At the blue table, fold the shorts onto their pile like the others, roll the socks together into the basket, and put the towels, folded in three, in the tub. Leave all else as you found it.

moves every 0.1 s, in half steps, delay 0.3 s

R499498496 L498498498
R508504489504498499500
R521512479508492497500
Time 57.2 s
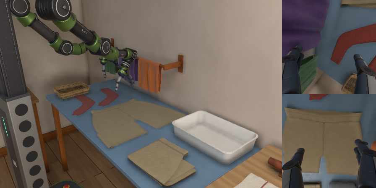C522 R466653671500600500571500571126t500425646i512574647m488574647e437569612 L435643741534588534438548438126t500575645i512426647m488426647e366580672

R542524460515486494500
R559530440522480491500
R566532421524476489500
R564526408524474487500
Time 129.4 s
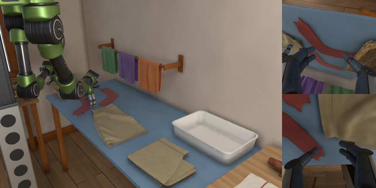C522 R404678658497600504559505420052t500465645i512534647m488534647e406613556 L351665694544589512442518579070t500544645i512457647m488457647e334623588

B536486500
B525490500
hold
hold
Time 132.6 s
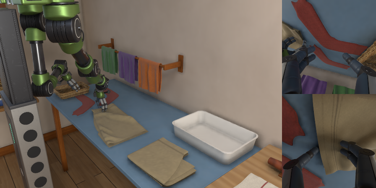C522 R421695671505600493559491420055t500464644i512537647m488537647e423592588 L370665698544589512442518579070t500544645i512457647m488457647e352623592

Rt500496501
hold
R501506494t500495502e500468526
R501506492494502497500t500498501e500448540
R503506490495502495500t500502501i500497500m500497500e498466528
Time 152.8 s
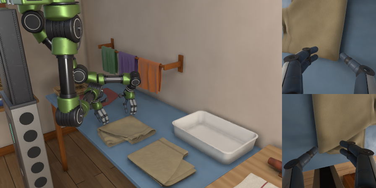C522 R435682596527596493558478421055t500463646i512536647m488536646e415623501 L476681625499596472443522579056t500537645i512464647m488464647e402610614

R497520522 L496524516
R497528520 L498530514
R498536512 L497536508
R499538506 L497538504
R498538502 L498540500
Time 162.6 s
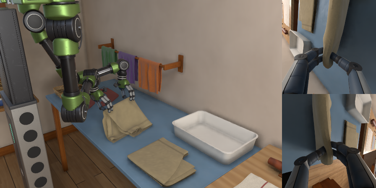C522 R447659590560576473560436452005t500487644i512509647m488509646e418621512 L477659629538575447440564548006t500508643i512484647m488485646e386614619

R498444500e499448504 L498444498e502446500
R498446500e500448502 L498446500e502446502
R498446498e500448502 L498448500e502446502
R498446498e500448502 L498446500t500491496i500511496m500511496e502446502
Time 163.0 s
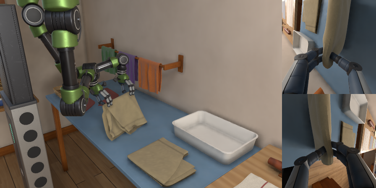C522 R447648590560576474560436452005t500487644i512509647m488508646e418612512 L477648629539575447440564548006t500508643i512484647m488485646e386605619

R498450498t500513495i500487494m500488495e500448500 L498450500t500488495i500514495m500513495e502446500
R498462498t500516493i500484493m500486494e500450498 L498460500t500486493i500516494m500515494e500450500
Rt500519492i500482492m500484493 Lt500483491i500518492m500517492
Rt500521489i500480490m500482491 Lt500481489i500520490m500519491
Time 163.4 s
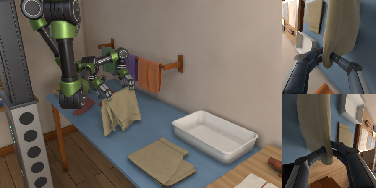C522 R447639590560576473560436452005t500487644i512509647m488508646e418603512 L477639629538575447440564548006t500508643i512484647m488486646e386596619

Rt500524488i500478489m500480490 Lt500479488i500522490m500521490
R498498500t500526485i500476487m500478488 Lt500479488
Li500522490
Rt500525486
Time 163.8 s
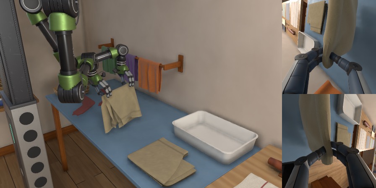C522 R447636590560576473560436452004t500487644i512508647m488508646e418599512 L477636629538575447440564548005t500507642i512485647m488486646e386592619

hold
hold
R500496498498496498500 L498494502498496498500
R505492497497490495500 L495492505499490496500
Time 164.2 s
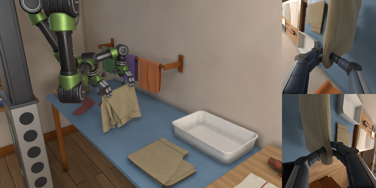C522 R447636590560576473560436452004t500487644i512508647m488508646e418599512 L477636629538575447440564548005t500507642i512485647m488486646e386592619

R513488496495482491500 L492486513495484493500
R521482495494476489500 L487482520493476491500
R527480496494472487500 L486480524492472489500
R531478498494470487500 L484480524494470487500
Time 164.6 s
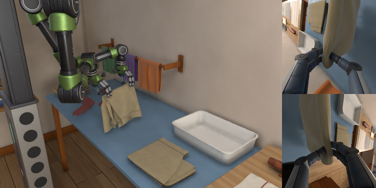C522 R447635590562574475560434455003t500487644i512508647m488508646e418599512 L477635629541574447440566545005t500507642i512485647m488486646e384593619

R533480499494470487500 L484480524494470487500
R534482501494468487500 L484480524494468487500
R536484501494468489500 L486482524494468487500
R538486503496468489500 L486484524496468489500
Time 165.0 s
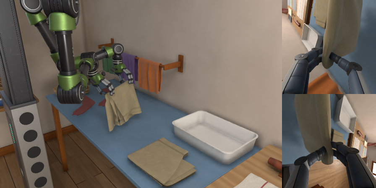C522 R453632590571569483562429467003t500488644i512508647m488508646e417599509 L475632634554569452438571533005t500507642i512485647m488486646e378595618

R538486505497468490500 L487486522497468490500
R539488508497468490500 L487488522497468492500
R541490508497468492500 L487490520497468492500
R543492510499468492500 L487492520499468492500
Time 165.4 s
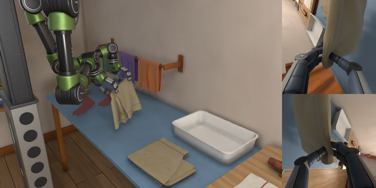C522 R459630591577564495562424481003t500488644i512508647m488508646e417599506 L474629638567564462438576518004t500507642i512485647m488486646e371597616

R545492513499468492500 L487494518499468492500
R544492515499466492500 L489494519501468494500
R546492517499466492500 L489492519499468494500
R546494519501466494500 L491492517501466494500
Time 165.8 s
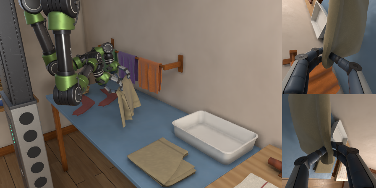C522 R467628593580560509560421494003t500488644i512508647m488508646e415598504 L472628642576560475440579506004t500507642i512485647m488486646e365598613

R547494521501468494500 L491494517501466494500
R549494523501468494500 L492494515501466494500
R551494526501466494500 L492494515501466494500
R552494530501466494500 L494494515501466494500
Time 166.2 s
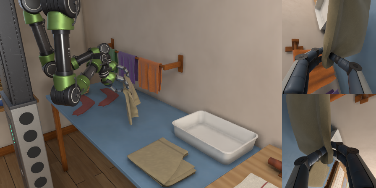C522 R475627597578557525557418506003t500488644i512508647m488508646e413598504 L471627646582557491442582494004t500507642i512485647m488486646e361599611

R552494532503466496500 L496496516501466494500
R552494534503466496500 L498496514501466496500
R554496534501466496500m500479489 L498496512501466496500
R553496536501466496500 L500496512503466496500
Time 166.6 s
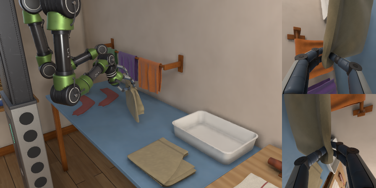C522 R484626602573554541553417516003t500488643i512508647m488508646e413599509 L470626649583554508447583483004t500507642i512485647m488486646e357599608

R551496538501468496500 L501496510502468498500
R547496535500470498500 L501496510500470498500
R540496532500474498500 L501496506500474498500
R531496525500480500500 L501498506500480498500
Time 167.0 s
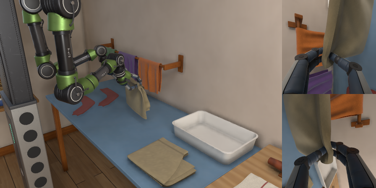C522 R494626609565553555547415526003t500488643i512508647m488507646e417599515 L470626652581553525453585474004t500507642i512485647m488486646e356599608

R520498517500486500500 L502498502500486500500
hold
hold
hold
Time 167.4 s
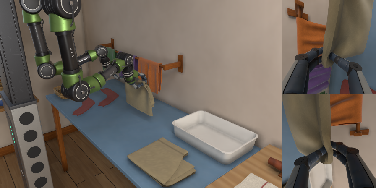C522 R501626615556552564542415532003t500488643i512508647m488507646e422599521 L471626654577552537458585468004t500507642i512485647m488486646e356599608

hold
hold
hold
R498498498
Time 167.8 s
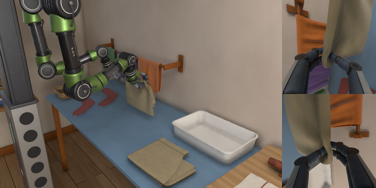C522 R501626616555552565541415533003t500488643i512508647m488507646e422599522 L471626654576552539459585467004t500507642i512485647m488486646e357599608

hold
hold
hold
hold
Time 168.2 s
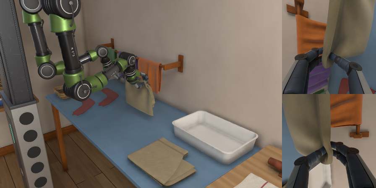C522 R501626616555552565541415533003t500488643i512508647m488507646e422599522 L471626654576552539458585467004t500507642i512485647m488486646e357599608

hold
hold
hold
hold
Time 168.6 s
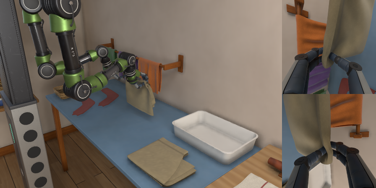C522 R501626616555552565541415533003t500488643i512508647m488507646e422599522 L471626654576552539459585467004t500507642i512485647m488486646e357599608

B498497500
B492487500
B484474500
B477462500
B472454500
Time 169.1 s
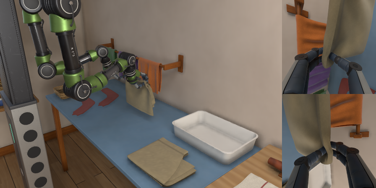C522 R501626615555552565541415533003t500488643i512508647m488507646e422599519 L471626654576553539459585466004t500507642i512485647m488486646e357599606

B469450500
B470452500
B475459500
B482470500
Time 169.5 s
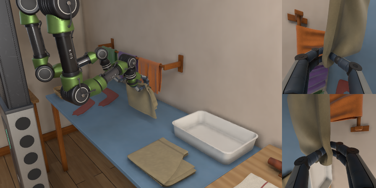C522 R503626596555552565541415533003t500488643i512508647m488507646e423599498 L472626635576552539459585467004t500507642i512485647m488486646e358599585

L496504516 B490484500
R496500514 B497493500
B501492500
B501482500
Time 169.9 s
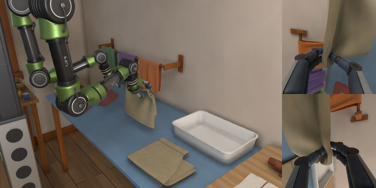C522 R505625576555552566541415533003t500488643i512508647m488507646e425599484 L474625615576552539458585467004t500507642i512485647m488486646e360599569

B500470500
B500460500
B500452500
B500446500
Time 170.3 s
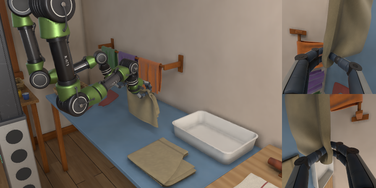C522 R507626576555553565541415534003t500488643i512508647m488507646e429599478 L476626615576553538459584466004t500507642i512485647m488486646e364599564

B499441500
B500437500
B500435500
B500434500
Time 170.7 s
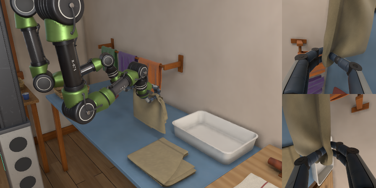C522 R520626556555552565541415533003t500488643i512508647m488507646e442599460 L489625595576552539458585467004t500507642i512485647m488486646e377599547

B500435500
B500437500
B500442499
B500448499
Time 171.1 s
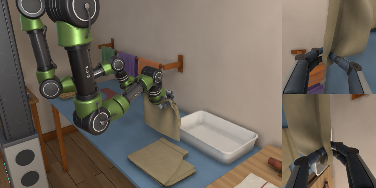C522 R535626536555552565541415533003t500488643i512508647m488507646e458599439 L505626574576552539459585466004t500507642i512485647m488486646e393599525

B500455500
B500463500
B500472500
B500482500
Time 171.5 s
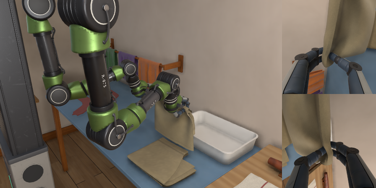C522 R550626516555552566542415533003t500488643i512508647m488507646e471599421 L519626554576552539458585467004t500507642i512485647m488486646e406599507

B500491500
hold
hold
hold
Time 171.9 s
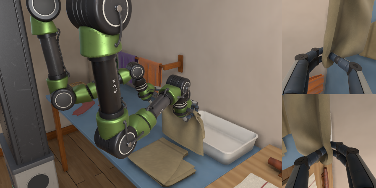C522 R556626507555552566542415533003t500488643i512508647m488507646e476599414 L525626546576552539458585467004t500507642i512485647m488486646e411599500

hold
hold
hold
hold
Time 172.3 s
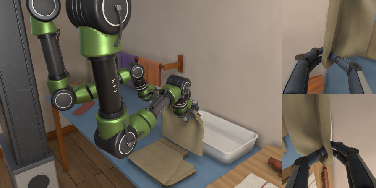C522 R555626508555552565541415533003t500488643i512508647m488507646e476599414 L525626547576552538459585467004t500507642i512485647m488486646e411599500

hold
hold
hold
hold
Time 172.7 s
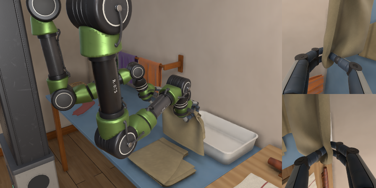C522 R556626508555552565541415533003t500488643i512508647m488507646e476599414 L525626546576552539458585467004t500507642i512485647m488486646e411599500

hold
hold
hold
hold
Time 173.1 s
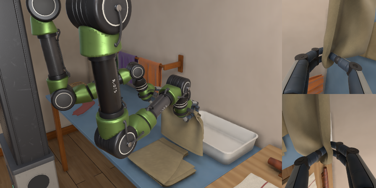C522 R556626508555552565541415533003t500488643i512508647m488507646e476599414 L525626546576552539458585467004t500507642i512485647m488486646e411599500

hold
hold
hold
hold
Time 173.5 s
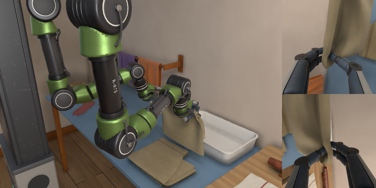C522 R556626508555552565541415533003t500488643i512508647m488507646e476599414 L525626546576552539458585467004t500507642i512485647m488486646e411599500

hold
hold
hold
hold
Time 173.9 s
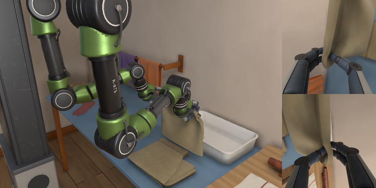C522 R556626508555552565541415533003t500488643i512508647m488507646e476599414 L525626546576552539458585467004t500507642i512485647m488486646e411599500

hold
hold
hold
hold
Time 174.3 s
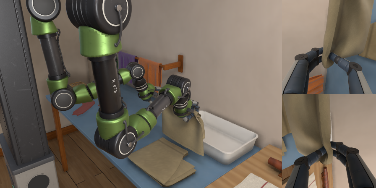C522 R556626508555552565541415533003t500488643i512508647m488507646e476599414 L525626546576552539458585467004t500507642i512485647m488486646e411599500

hold
hold
hold
hold
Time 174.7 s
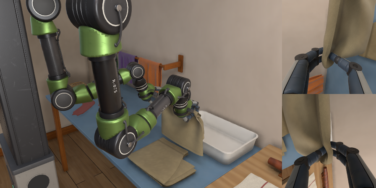C522 R556626508555552565541415533003t500488643i512508647m488507646e476599414 L525626546576552539458585467004t500507642i512485647m488486646e411599500

hold
hold
hold
hold
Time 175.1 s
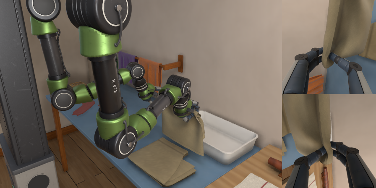C522 R556626508555552565541415533003t500488643i512508647m488507646e476599414 L525626546576552539458585467004t500507642i512485647m488486646e411599500

hold
R498510500 L496510499
R498524502502498500500 L496522499
R496542501 L494540501
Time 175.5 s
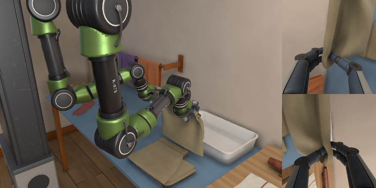C522 R556626508555552565541415533003t500488643i512508647m488507646e476599414 L525626546576552539458585467004t500507642i512485647m488486646e411599500

R494552501 L493550503
R494556501 L493556503
R494554501 L493554503
R494552499 L494552501
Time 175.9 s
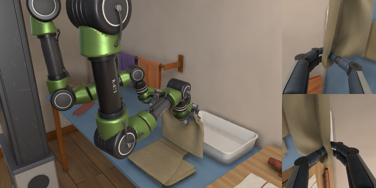C522 R556632508554552566541415533003t500488643i512508647m488507646e476599413 L525632547576552539458585467004t500507642i512485647m488486646e410599500

R492548497 L492548497
R485546490498500500500 L485546490
R476542482 L476542482
R465540475498500502500 L465540475500500502500
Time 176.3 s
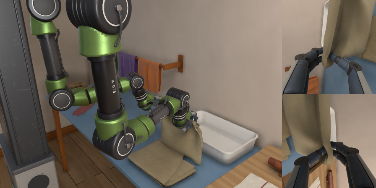C522 R555641509554552566541415533003t500488643i512508647m488507646e475599412 L524641547576552539458585467004t500507642i512485647m488486646e409599499

R460538470 L458538472
R458536470498500502500 L458536470498500502500
R460536470497500504500 L460536472498500502500
R464536470 L464536472495500503500
